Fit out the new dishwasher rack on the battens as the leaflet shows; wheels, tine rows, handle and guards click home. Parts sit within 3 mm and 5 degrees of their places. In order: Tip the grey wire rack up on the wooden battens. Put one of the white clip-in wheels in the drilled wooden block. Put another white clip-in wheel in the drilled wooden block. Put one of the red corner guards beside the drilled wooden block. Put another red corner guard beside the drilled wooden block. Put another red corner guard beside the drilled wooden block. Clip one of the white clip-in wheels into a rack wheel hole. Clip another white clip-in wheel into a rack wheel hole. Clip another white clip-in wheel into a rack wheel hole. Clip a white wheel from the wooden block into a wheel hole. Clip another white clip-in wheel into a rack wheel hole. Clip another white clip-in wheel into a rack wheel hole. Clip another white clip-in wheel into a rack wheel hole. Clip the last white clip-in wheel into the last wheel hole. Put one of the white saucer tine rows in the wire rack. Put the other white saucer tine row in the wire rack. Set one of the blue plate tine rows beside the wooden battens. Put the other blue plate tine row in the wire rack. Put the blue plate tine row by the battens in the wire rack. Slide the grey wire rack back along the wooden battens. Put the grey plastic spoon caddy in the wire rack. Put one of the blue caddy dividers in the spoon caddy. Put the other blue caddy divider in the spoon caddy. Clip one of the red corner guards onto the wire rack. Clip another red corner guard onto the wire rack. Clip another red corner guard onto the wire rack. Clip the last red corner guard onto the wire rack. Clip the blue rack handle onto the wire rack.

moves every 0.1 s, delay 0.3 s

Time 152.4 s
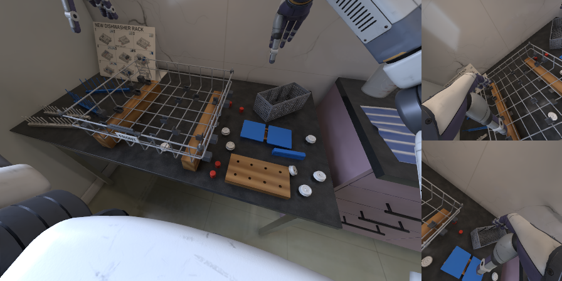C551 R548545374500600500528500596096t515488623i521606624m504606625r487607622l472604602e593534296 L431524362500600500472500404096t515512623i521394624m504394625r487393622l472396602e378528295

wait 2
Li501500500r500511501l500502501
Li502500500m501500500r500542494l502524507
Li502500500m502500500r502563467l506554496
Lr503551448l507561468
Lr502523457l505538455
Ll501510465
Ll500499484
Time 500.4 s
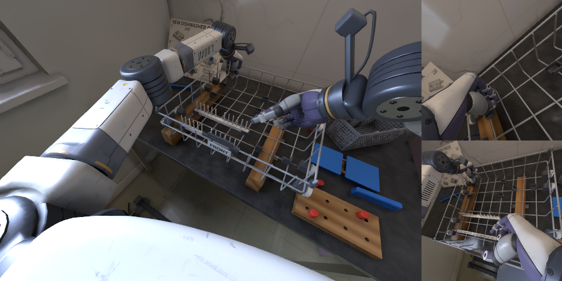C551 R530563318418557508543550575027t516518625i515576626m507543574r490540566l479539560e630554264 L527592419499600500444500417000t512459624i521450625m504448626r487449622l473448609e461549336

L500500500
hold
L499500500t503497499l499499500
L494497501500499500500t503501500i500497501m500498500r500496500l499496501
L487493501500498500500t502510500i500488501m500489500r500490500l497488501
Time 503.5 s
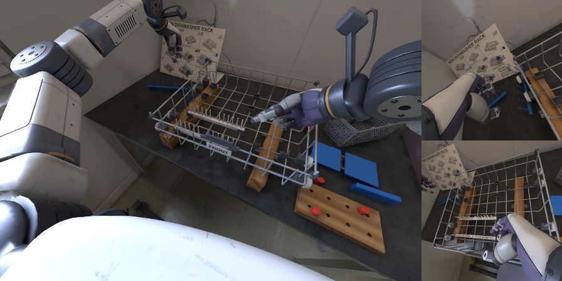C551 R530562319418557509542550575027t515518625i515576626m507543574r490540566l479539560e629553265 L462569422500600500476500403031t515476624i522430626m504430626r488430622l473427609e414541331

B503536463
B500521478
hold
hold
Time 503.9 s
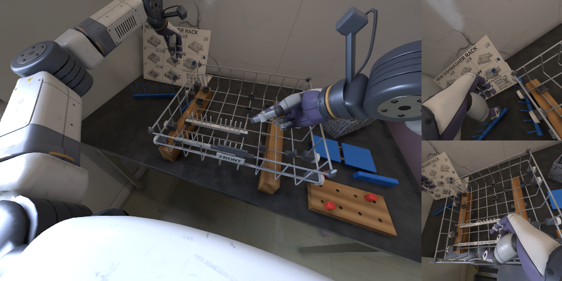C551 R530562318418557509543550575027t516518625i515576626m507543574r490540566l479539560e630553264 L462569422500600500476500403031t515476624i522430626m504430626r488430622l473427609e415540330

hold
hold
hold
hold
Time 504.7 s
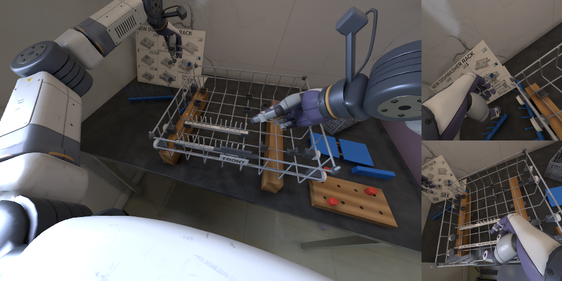C551 R530562318418557508543550575027t516518625i515576626m507543574r490540566l479539560e630553264 L462570422500600500476500403031t515476624i522430626m504430626r488430622l473427609e415541330

L477517502500497500500
L470523502500495500500
L464528502500494500500
L462530502500494500500
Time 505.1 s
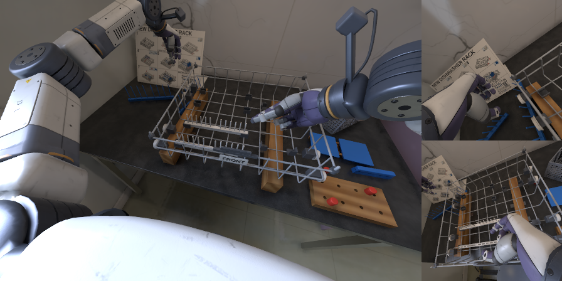C551 R530562318418557508543550575027t516518625i515576626m507543574r490540566l479539560e629553264 L460571422500600500477500403031t515476624i522430626m504430626r488430622l473427609e413542329

L461530503500494500500
L461530503500494500500
L461530502500493500500e485510492
L461531502500493500500e487509491
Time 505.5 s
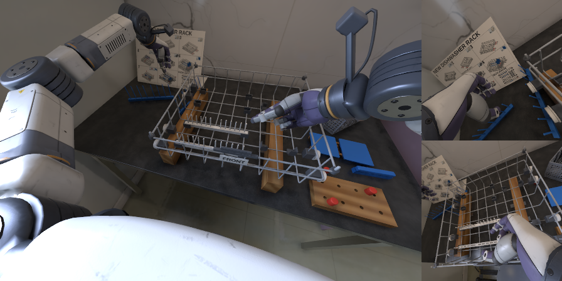C551 R530562318418557508543550575027t516518625i515576626m507543574r490540566l479539560e630553264 L445583423500600500486500401031t515476624i522430626m504430626r488430622l473427609e405547326

L466529502500495500500e490508492
L473529502500496500500
L482526502500497500500
L491523501
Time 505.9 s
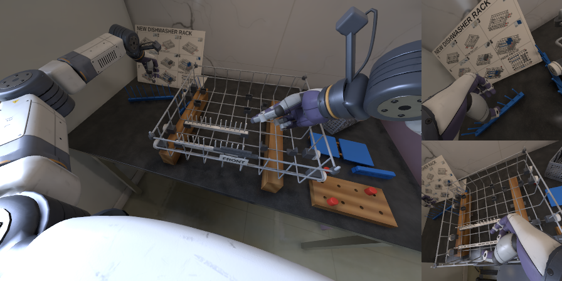C551 R530562318418557508543550575027t516518625i515576626m507543574r490540566l479539560e630553264 L428596424500600500495500400031t515476624i522430626m504430626r488430622l473427609e399552322

L497516500
L500510500
L500505500
hold
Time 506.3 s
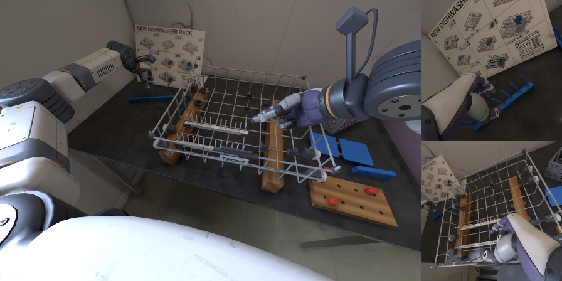C551 R530562318418557508543550575027t516518625i515576626m507543574r490540566l479539560e630553264 L420606425501600499500499400031t515476624i522430626m504430626r488430622l473427609e398556321

hold
hold
L500503500
L500508500
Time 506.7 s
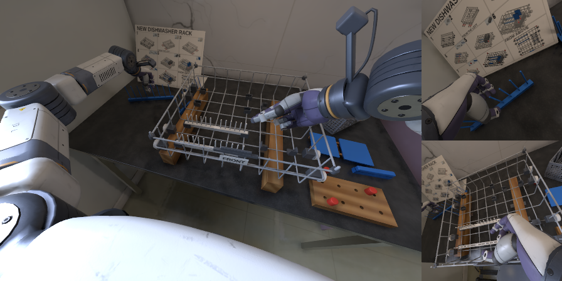C551 R530562318418557508543550575027t516518625i515576626m507543574r490540566l479539560e630553264 L419610425500600500499500400031t515476624i522430626m504430626r488430622l473427609e398557321

L501514500
L501518501
L500519501501500501500
L500517500
L500514500500500500500
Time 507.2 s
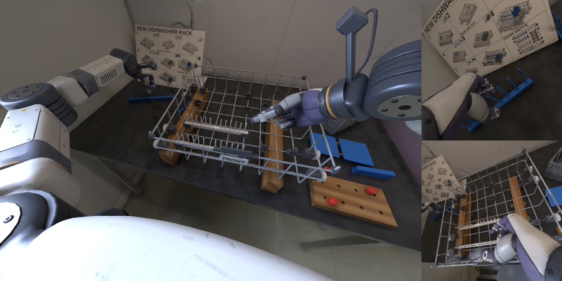C551 R530562318418557508543550575027t516518625i515576626m507543574r490540566l479539560e630553264 L419612425500600500499500400031t515476624i522430626m504430626r488430622l473427609e398558321

L500512500
L500509500
L500507500
hold
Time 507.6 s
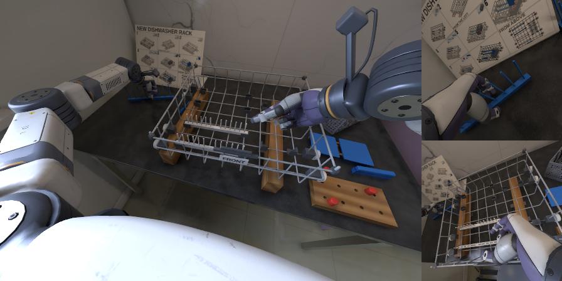C551 R530562318418557508543550575027t516518625i515576626m507543574r490540566l479539560e630553264 L419621425500600500499500400031t515476624i522430626m504430626r488430622l473427609e399561321

hold
Lt500495501i500506500m500506500r500505500l500505500
Lt500495501
Lt500495500i500506500m500506500r500505500l500505500
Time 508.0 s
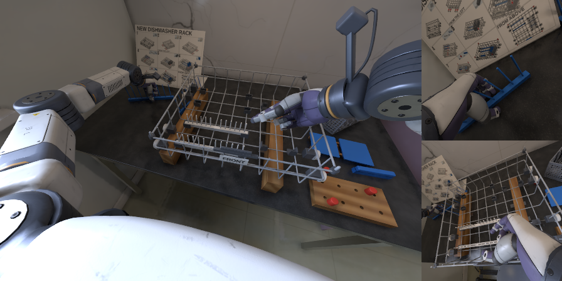C551 R530562318418557508543550575027t516518625i515576626m507543574r490540566l479539560e630553264 L419623425500600500499500400031t515476624i521431626m504430626r488430622l473427609e399563321

Lt500493499i500507499m500506499r500505500l500505500
Lt500493500i500506500m500506500r500505500
Lt500495500i499506500m500505500r500505500l500505500
Lt500501500i499500500m500505500r500505500l500504500
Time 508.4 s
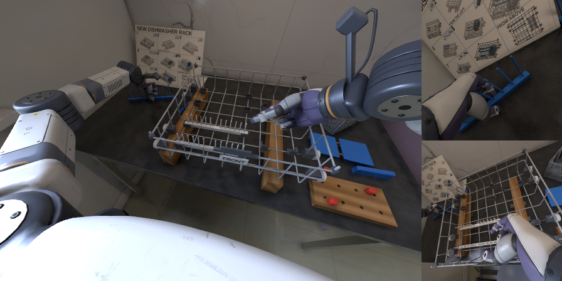C551 R530562318418557508543550575027t516518625i515576626m507543574r490540566l479539560e630553264 L419623425500600500499500400021t515472625i521436626m504436626r488435622l473432609e399563321

Lt500501499m500506499r500505500l500504500
Lt500494498i500504499m500501499r500508500l499509500
Lt501485496i500508498m500501499
Lt502479494i500511497m500502498
